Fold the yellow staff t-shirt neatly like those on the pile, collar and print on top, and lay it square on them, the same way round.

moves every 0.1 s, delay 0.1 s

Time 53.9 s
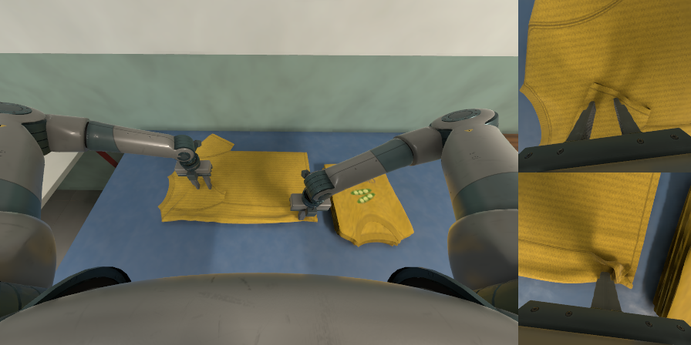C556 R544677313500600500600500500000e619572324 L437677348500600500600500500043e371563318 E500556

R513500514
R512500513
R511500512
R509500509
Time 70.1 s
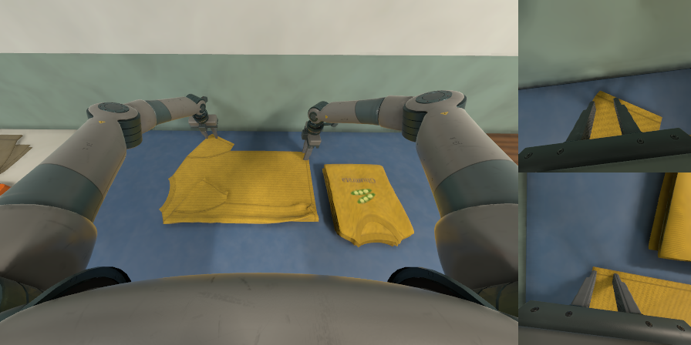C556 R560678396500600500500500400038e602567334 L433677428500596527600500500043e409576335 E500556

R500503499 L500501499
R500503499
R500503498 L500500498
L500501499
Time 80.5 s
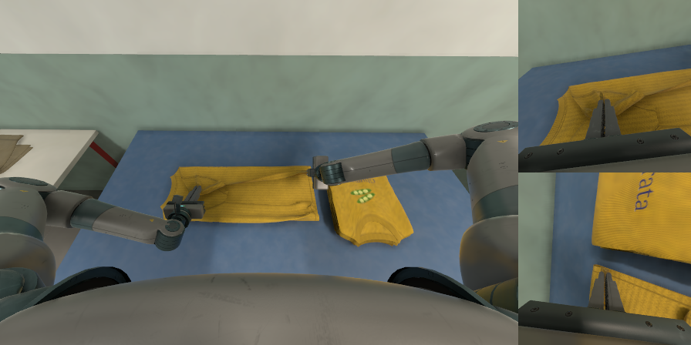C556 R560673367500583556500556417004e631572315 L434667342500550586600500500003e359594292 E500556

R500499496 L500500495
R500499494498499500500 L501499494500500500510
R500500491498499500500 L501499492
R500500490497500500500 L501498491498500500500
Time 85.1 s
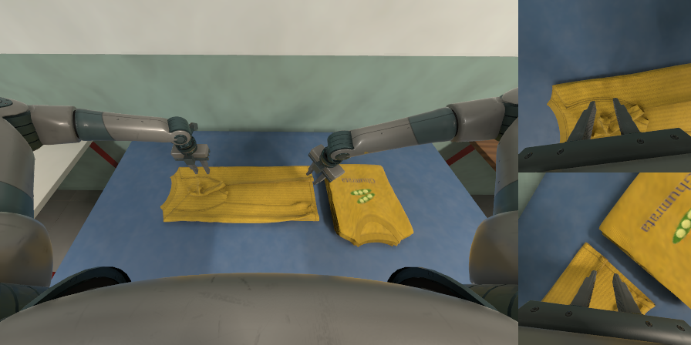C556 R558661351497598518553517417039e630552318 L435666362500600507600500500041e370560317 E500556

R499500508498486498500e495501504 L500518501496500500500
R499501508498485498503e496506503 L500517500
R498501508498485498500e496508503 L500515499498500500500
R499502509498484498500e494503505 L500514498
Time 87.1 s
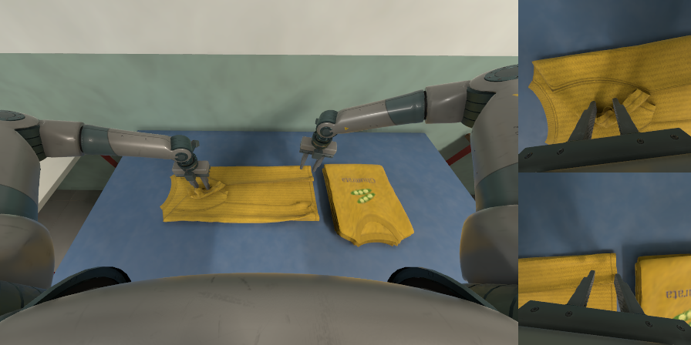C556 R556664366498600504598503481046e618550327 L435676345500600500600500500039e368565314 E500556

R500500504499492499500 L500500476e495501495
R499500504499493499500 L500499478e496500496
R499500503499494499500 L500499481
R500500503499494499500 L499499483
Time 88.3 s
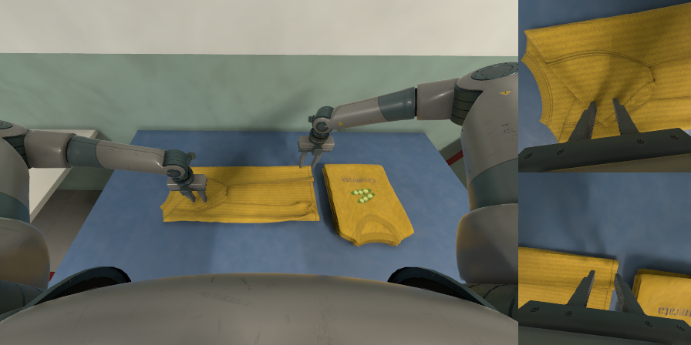C556 R555665370500600501600500500046e615550329 L435676331500600500600500500039e363567309 E500556

L503494498
L505488497
L507483497
R500500499 L508481497499500500503
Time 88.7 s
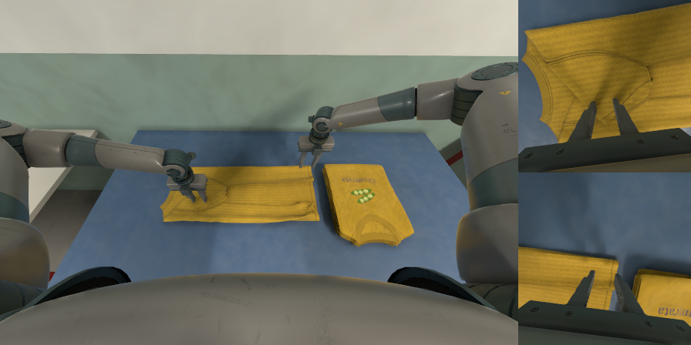C556 R555665370500600501600500500046e615550329 L436674331500600500600500500039e364566309 E500556

L510481497
L512482497
R500500499 L515485496e510493511
L518487496
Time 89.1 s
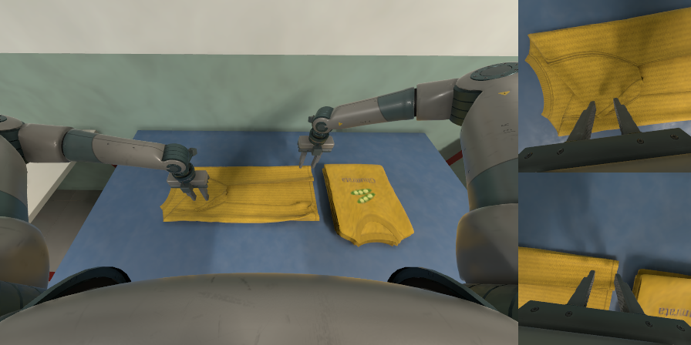C556 R555665370500600501600500500046e615550329 L439668330500600499600500500042e364564311 E500556

R500501498 L523488495
L528488494
R500501498 L534487494
R500501498 L539487493
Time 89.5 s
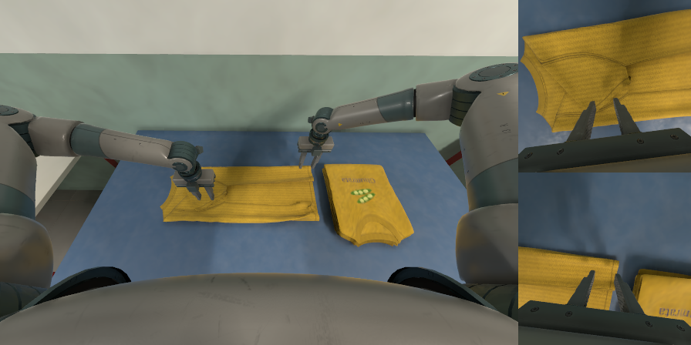C556 R555666370500600501600500500046e615551330 L446664329500600499600500500042e369563315 E500556

R500501498 L546487492e538501529
R500501498 L551488491500500500503e545501532
R500501499 L558488492
R500502498 L563489491
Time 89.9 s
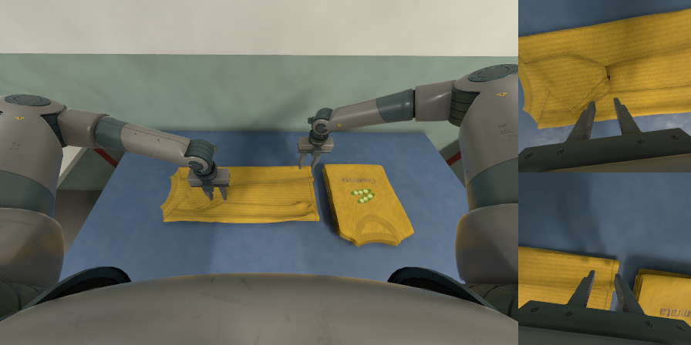C556 R555666369500600501600500500046e614551330 L461661327500600499600500500045e380563324 E500556

L567491490
R499502498500499500500 L568493490
R499502498 L568495490e569507525
R499502498 L568496490
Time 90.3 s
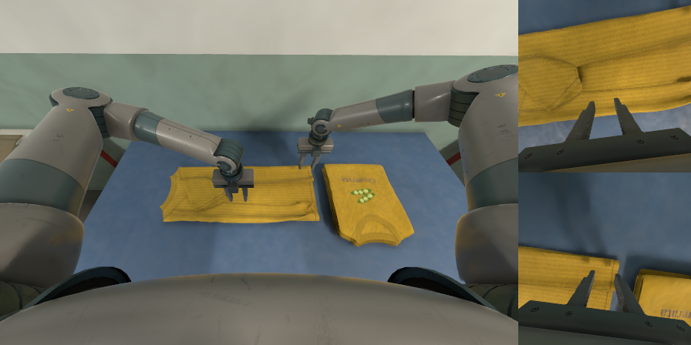C556 R555667369500600501600500500046e614551329 L482658324500600499600500500045e399565334 E500556

R499501498 L567498491
R499501498 L566501491
R499501498 L564503491
R499501499 L562505491e563511504
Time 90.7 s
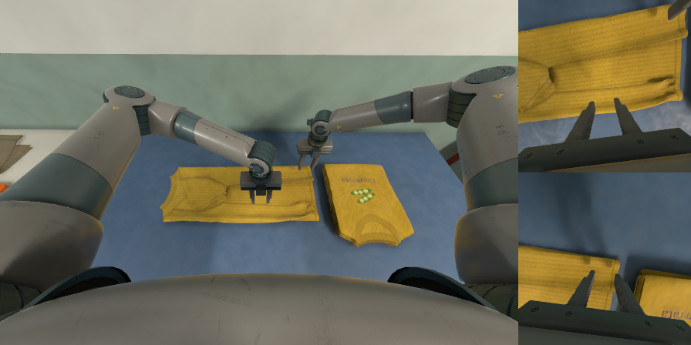C556 R554668369500600500600500501046e614552330 L504658322500600499600500500045e421568341 E500556

R499501499 L560506492
R499501499 L557506493500500499503
R499501498 L552508494
R498501498 L548508494
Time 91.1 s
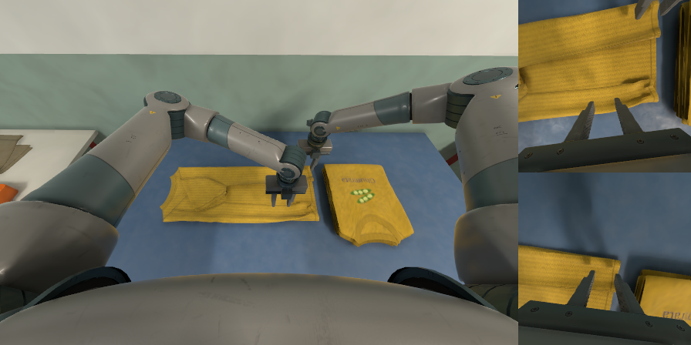C556 R554669369500600500600500501046e613553330 L524660319500600499600500500048e442572341 E500556

L543509495
R498500499 L540508496
R499500499 L535508496501500500500e536507492
R499500499 L531507497e530504493
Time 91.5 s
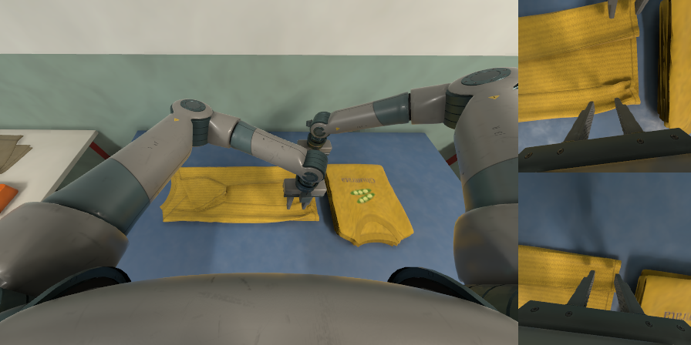C556 R554669369500600501600500501046e613553330 L538663318500600499600500500048e456576339 E500556

R499500498 L527507497
R499500498 L523507498
R499500498499500499500 L520508498
R499500499 L517509499
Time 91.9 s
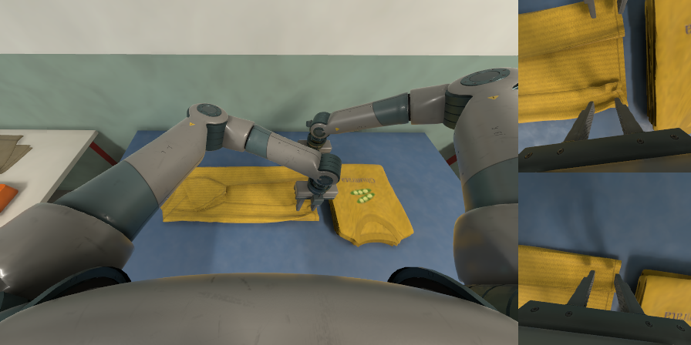C556 R554670368500600501600500501046e613553330 L547666318499600499600501500048e466577337 E500556

L515510499
R499500499500500500500 L513510500
L509507499
hold
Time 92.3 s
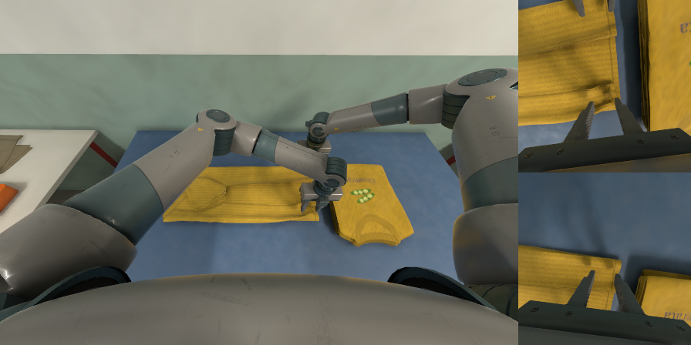C556 R554670368500600500600500501046e612554330 L552669318499600500600501500048e471580335 E500556

hold
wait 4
L498499499
hold
hold
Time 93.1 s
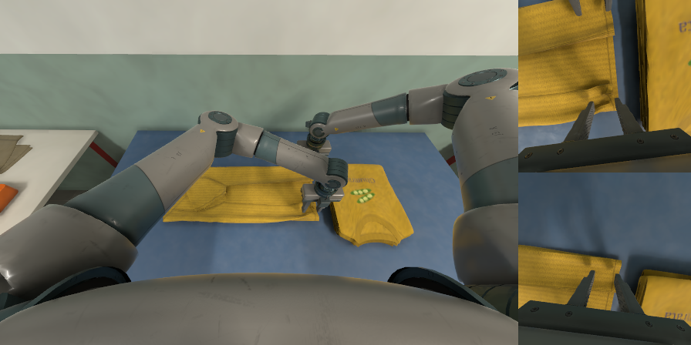C556 R554670368500600500600500501046e612554330 L553670317500600500600500500048e472581334 E500556

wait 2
R499499499 L499500499
R499501499 L499502499
R499503499 L500504499
R499505499 L500505499
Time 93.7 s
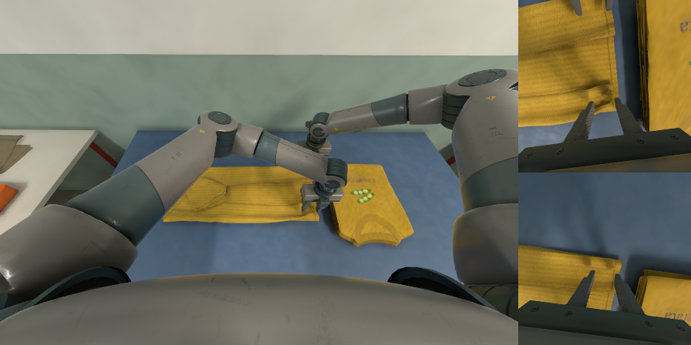C556 R554670368500600500600500501046e612554330 L552670318500600500600500500048e472581334 E500556

R499506499 L500506500
R500506499 L500506500
R499506499 L499507499
R499506499 L500507499
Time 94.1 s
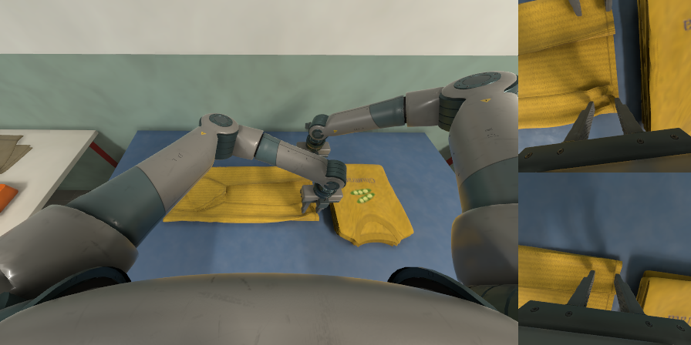C556 R554673368500600500600500501046e612555330 L553672318500600500600500500048e472582334 E500556

R499506499 L500507499
R499506499 L500506499
R499506499 L500506499
R499504499 L499504499
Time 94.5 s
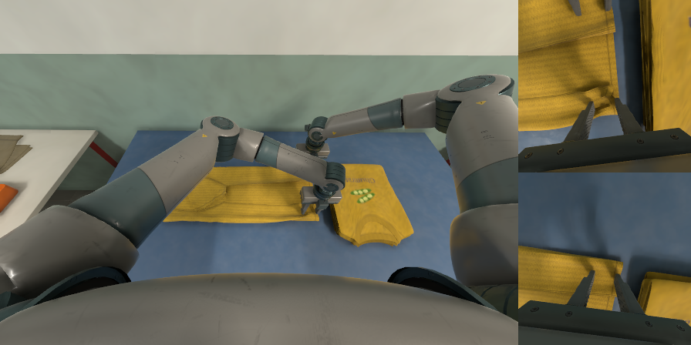C556 R554675368500600500600500501046e611557331 L553675318500600500600500500048e472584333 E500556

R499502499501501500500 L499502499500500499500
hold
hold
R500499499500500500500
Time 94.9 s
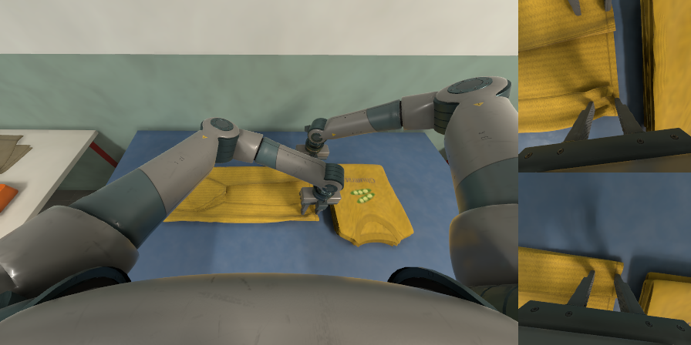C556 R554676368500600500600500500046e611558331 L553676318500600500600500500048e472585333 E500556

hold
hold
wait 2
R499500499 L499500499
R499501499 L499502499
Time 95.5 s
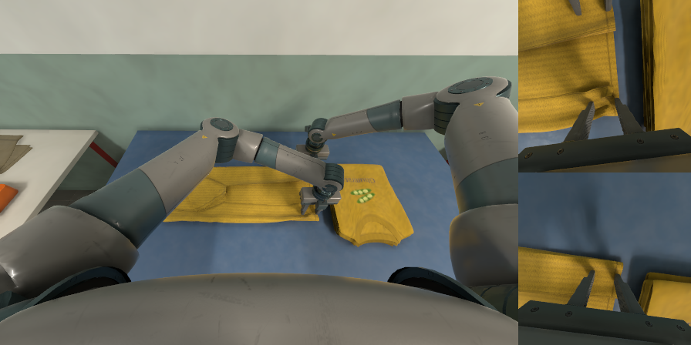C556 R554676368500600500600500500046e611558331 L553676318500600499600500500048e472585333 E500556

R499503499 L499503499
R499503499 L499503499
R499503499 L499503499
R499503499 L499503499
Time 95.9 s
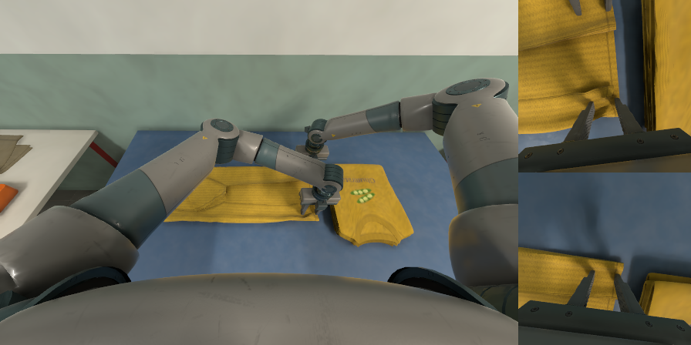C556 R554677368500600500600500500046e611559331 L553677318500600499600500500048e472586332 E500556

R499504499 L499503499
R499504499
L499502499
R499502498
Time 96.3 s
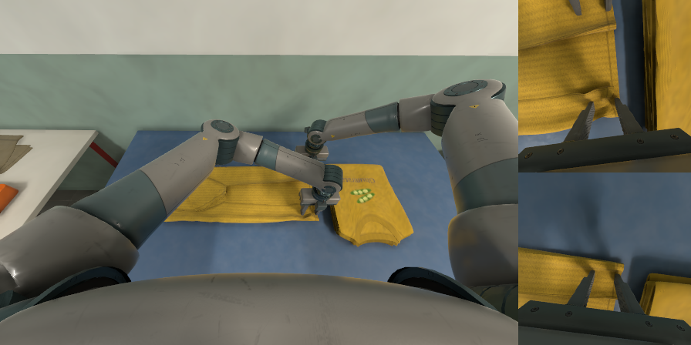C556 R554678369500600500600500500046e611559331 L553678318500600500600500500048e472586333 E500556

hold
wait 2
R498502499500500500490 L499502499500500500490
R497502499500500500490 L497502499500500500490
R496502499500500500497 L496501499500500500496
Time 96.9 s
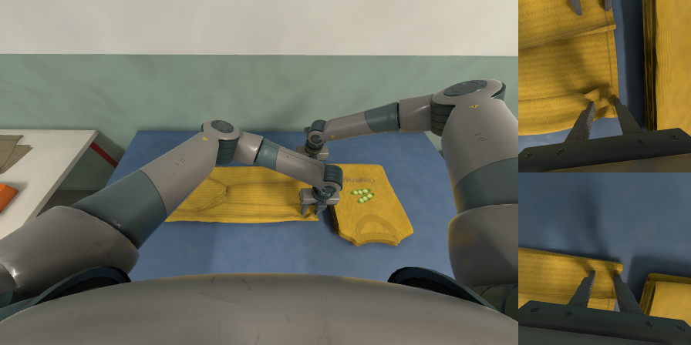C556 R554678369500600500600500500037e611559331 L553678318500600500600500500039e472586332 E500556

R495502499 L495501499
R495502498500500501492 L494502499501500500493
R495502498 L494502499
R495502498500500500495 L494502499500500500494
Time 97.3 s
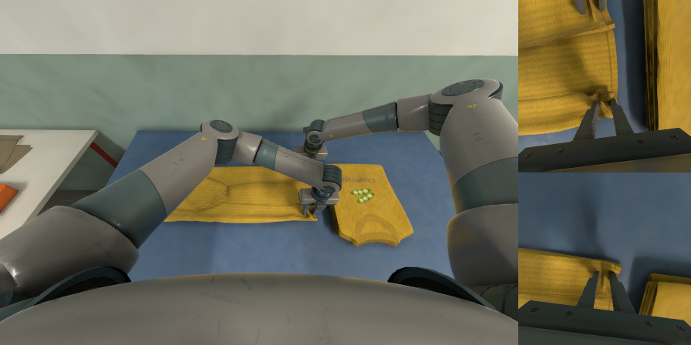C556 R553678369500600500600500500026e610559332 L552678318501600500600499500029e471586333 E500556

R495502498 L493502500
R495502498500500500493 L493502500500500500493
R495503498 L493502499
R495503498500500500494 L494502499500500501493
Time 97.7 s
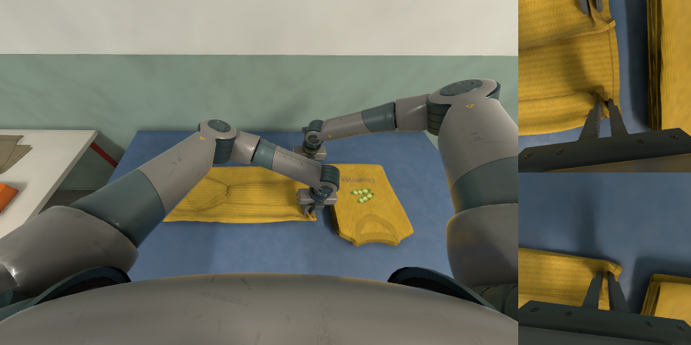C556 R552678369500600501600500500016e609560332 L551678318501600500600499500017e470586333 E500556

R495502498 L494502499
R495502498500500500497 L493502499500499501496
R494503498 L493502499
L493503499500500500500
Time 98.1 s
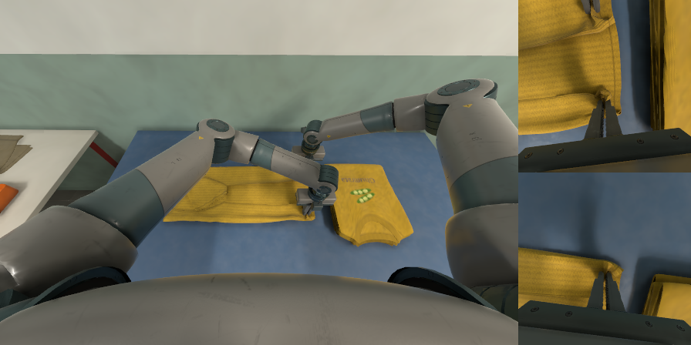C556 R550678369500600501600500500006e608560332 L550678318500600500600500500006e469586334 E500556

R496502498
R497502498 L495502500
hold
hold
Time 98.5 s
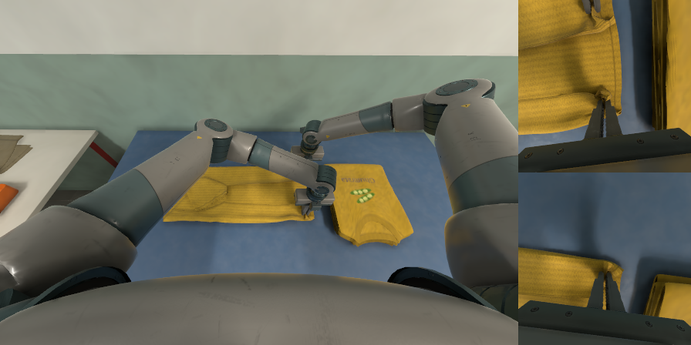C556 R549678369500600501600500500006e607560333 L549678318501600500600499500006e468586334 E500556

R498503498
hold
L498503499
hold
R499502499 L498502499
hold
hold
R499503498
hold
R499502498
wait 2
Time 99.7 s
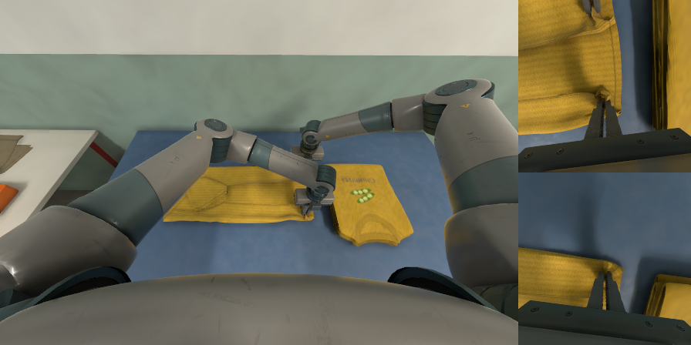C556 R549678369500600501600500500006e607560333 L548678318501600500600499500006e468586334 E500556

hold
R499503499
L498503499
hold
R499502498 L498502499
hold
hold
R499503499
L497503499
hold
R499502498 L498502499
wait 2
R499503498
L498503499
hold
L497502499
R499502499
hold
R499503499
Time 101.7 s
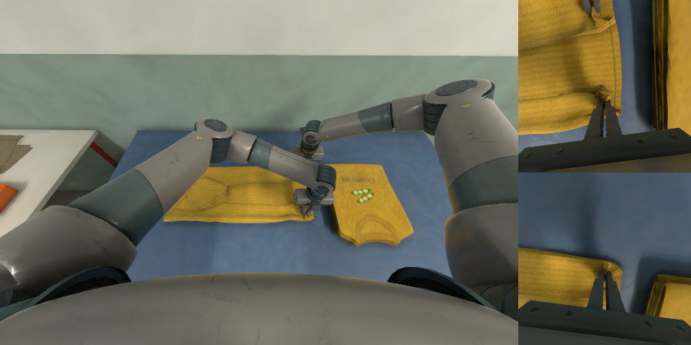C556 R549678369500600501600500500006e607560333 L548678318501600500600499500006e467586334 E500556

L498503499
hold
R499502498 L498502499
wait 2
R499503498 L498503499
hold
L498502499
hold
R499502499
hold
R499503499 L498503499
hold
L498502499
R499502498
hold
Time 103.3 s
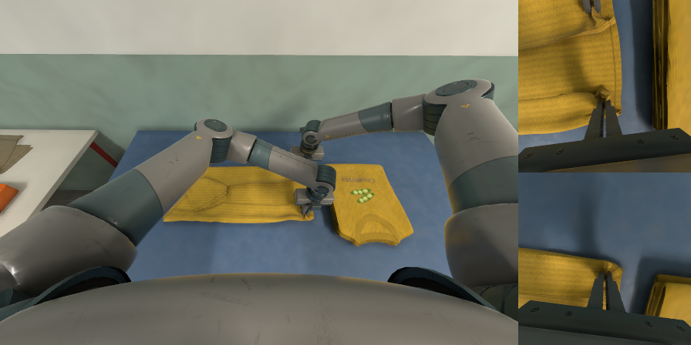C556 R549678369500600501600500500006e607560333 L548678318501600500600499500006e467587334 E500556

L498503499
R499503498
L498502499
hold
hold
R499503498499499501500 L498502499500499501500
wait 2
R498502498 L497502499
